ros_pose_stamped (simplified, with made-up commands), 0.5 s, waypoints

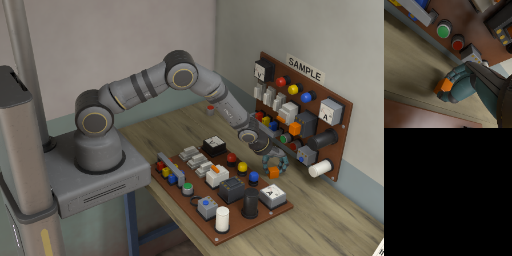R 587 -175 25, 0 1 -100, 95 -31 -1, 28, tips 13 19 104, 17 59 105, 3 60 105. Base. Camera -361 -1138 1081, 45 70 -56, 84 -54 0
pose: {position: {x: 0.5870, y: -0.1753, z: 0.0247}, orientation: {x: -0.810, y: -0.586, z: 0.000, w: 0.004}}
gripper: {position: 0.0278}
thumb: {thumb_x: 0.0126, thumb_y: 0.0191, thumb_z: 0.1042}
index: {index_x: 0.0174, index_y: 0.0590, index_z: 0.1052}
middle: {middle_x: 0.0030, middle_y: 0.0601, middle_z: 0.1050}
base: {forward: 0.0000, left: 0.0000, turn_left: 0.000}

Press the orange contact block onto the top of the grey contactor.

pose: {position: {x: 0.5759, y: -0.1741, z: 0.0497}, orientation: {x: -0.806, y: -0.591, z: -0.002, w: 0.005}}
gripper: {position: 0.0133}
thumb: {thumb_x: 0.0145, thumb_y: 0.0352, thumb_z: 0.1002}
index: {index_x: 0.0176, index_y: 0.0480, index_z: 0.1022}
middle: {middle_x: 0.0036, middle_y: 0.0549, middle_z: 0.1035}
base: {forward: -0.0002, left: 0.0001, turn_left: 0.000}
